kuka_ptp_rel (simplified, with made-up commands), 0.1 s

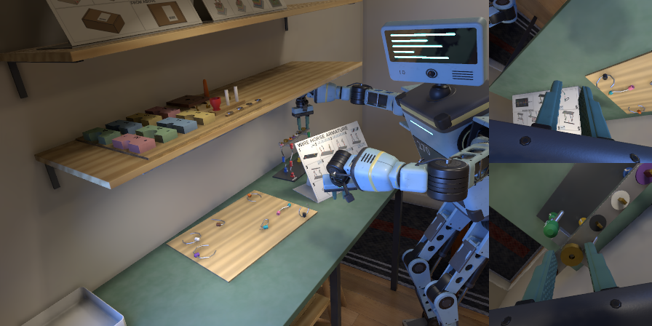R joints 112 71 -82 52 -94 96 -122, 468 -685 220, 0 1 -100, 98 22 0, 35. L joints 120 43 -99 95 122 -67 125, 504 126 229, -12 -52 -84, 98 -18 -3, 22. Torso joints 442. Base. Camera 839 1295 916, -1 -92 -40, -99 6 -12

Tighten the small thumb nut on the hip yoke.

R: PTP_REL {A1 -0.25, A2 0.09, A3 0.40, A4 0.23, A5 -0.18, A6 0.02, A7 9.51}
R: GRIP(0.0)
L: PTP_REL {A1 0.02, A2 0.03, A3 0.00, A4 0.08, A5 -0.02, A6 0.02, A7 0.05}
